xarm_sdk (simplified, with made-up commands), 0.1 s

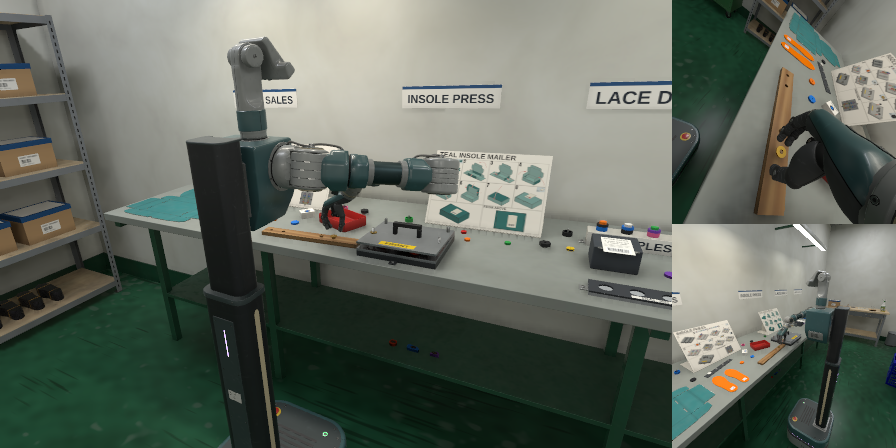R 383 -40 74, 0 0 -100, 18 98 0, 36, tips 15 21 125, 24 72 125, 7 73 125, -10 40 66, -21 39 60. Base. Camera -795 -732 603, 81 47 -35, 49 -87 -4
arm.set_servo_cartesian([383.0, -39.9, 74.5, 180.0, -0.2, 169.8])
arm.set_gripper_position(320)
arm.move_thumb(15.1, 21.1, 124.7)
arm.move_index(24.0, 71.9, 125.4)
arm.move_middle(6.5, 72.6, 125.3)
arm.move_ring(-10.0, 40.2, 66.2)
arm.move_little(-21.2, 38.7, 60.0)
base.move(0.0, 0.0, 0.0)

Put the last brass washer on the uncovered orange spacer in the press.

arm.set_servo_cartesian([401.7, -22.8, 73.1, 180.0, 0.0, 170.2])
arm.set_gripper_position(321)
arm.move_thumb(15.2, 21.0, 124.7)
arm.move_index(24.0, 71.9, 125.3)
arm.move_ring(-10.0, 40.3, 66.2)
arm.move_little(-20.9, 38.6, 60.1)
base.move(0.1, 0.0, 0.0)
